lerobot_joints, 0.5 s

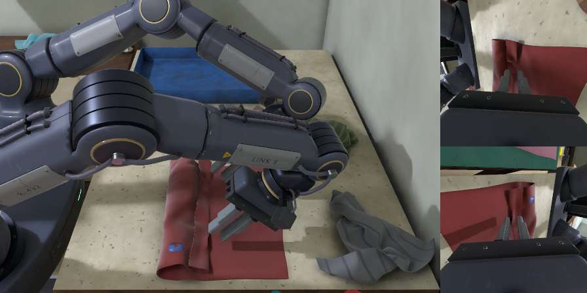R joints -8 62 4 57 -11 106 -70, 479 -111 40, -66 -1 -75, -75 -1 66, 16. L joints -11 67 11 51 -12 107 -61, 479 50 40, -66 0 -75, 75 1 -66, 16. Torso joints 399. Base. Camera 483 -653 611, -1 81 -59, 100 1 0
{"right_j1.pos": -8.1, "right_j2.pos": 62.4, "right_j3.pos": 4.2, "right_j4.pos": 56.7, "right_j5.pos": -11.4, "right_j6.pos": 105.6, "right_j7.pos": -69.8, "right_grip.pos": 14, "left_j1.pos": -11.0, "left_j2.pos": 67.3, "left_j3.pos": 10.9, "left_j4.pos": 51.5, "left_j5.pos": -12.0, "left_j6.pos": 107.3, "left_j7.pos": -61.5, "left_grip.pos": 15, "t1.pos": 399.3, "forward.pos": 0.0, "left.pos": 0.0, "turn_left.pos": 0.0}

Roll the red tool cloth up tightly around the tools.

{"right_j1.pos": -8.5, "right_j2.pos": 62.0, "right_j3.pos": 4.3, "right_j4.pos": 55.2, "right_j5.pos": -11.7, "right_j6.pos": 106.4, "right_j7.pos": -69.9, "right_grip.pos": 14, "left_j1.pos": -11.5, "left_j2.pos": 66.3, "left_j3.pos": 10.8, "left_j4.pos": 51.0, "left_j5.pos": -12.5, "left_j6.pos": 107.2, "left_j7.pos": -61.5, "left_grip.pos": 15, "t1.pos": 399.3, "forward.pos": 0.0, "left.pos": 0.0, "turn_left.pos": 0.0}
